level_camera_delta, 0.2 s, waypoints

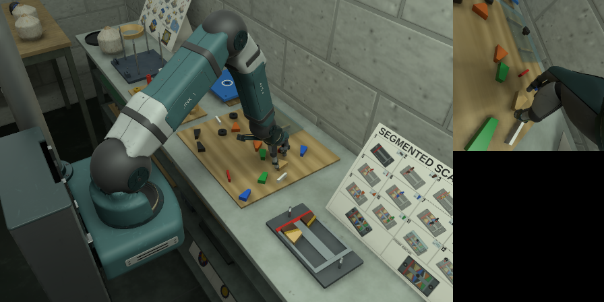R 164 893 996, 16 98 -9, 47 0 88, 33, tips 15 14 124, 15 80 125, 6 43 74. Base. Camera 939, -1 65 76, 100 2 0

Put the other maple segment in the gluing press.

R501508499500500500499t500500500i500500500m500500500 B500500500
